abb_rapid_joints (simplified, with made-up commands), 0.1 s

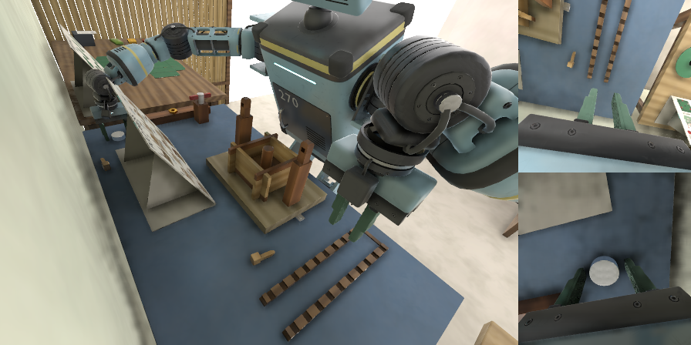R joints 112 48 -108 58 -82 69 101, 597 -458 14, -1 0 -100, 100 -1 -1, 66. L joints 124 74 -72 112 101 -112 -138, 417 403 297, -1 1 -100, -2 100 1, 26. Torso joints 394. Base. Camera 675 480 567, -51 -57 -65, -80 59 11
T_ROB_R: MoveAbsJ [111.8,47.5,-108.1,58.4,-81.6,69.1,100.6], v10, fine, tool0;
T_ROB_R: g_MoveTo 66.4;
T_ROB_L: MoveAbsJ [123.8,73.8,-71.7,112.3,100.9,-112.3,-138.0], v10, fine, tool0;
T_ROB_L: g_MoveTo 26.1;
Set_torso [394.0];
Set_base [0.0,0.0,0.0];

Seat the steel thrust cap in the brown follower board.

T_ROB_R: MoveAbsJ [111.7,47.5,-108.1,58.3,-81.6,69.2,100.4], v10, fine, tool0;
T_ROB_R: g_MoveTo 26.4;
Set_base [-0.1,0.1,0.0];
